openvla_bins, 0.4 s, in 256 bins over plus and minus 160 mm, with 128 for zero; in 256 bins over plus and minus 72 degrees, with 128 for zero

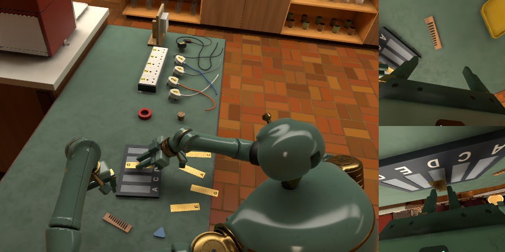R -180 135 1150, -82 43 39, 3 70 -71, 26. L -289 215 958, -7 71 70, -84 34 -42, 110. Camera 963, 7 -71 -70

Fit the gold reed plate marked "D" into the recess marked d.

126 131 131 128 130 130 51 128 128 128 128 128 128 255
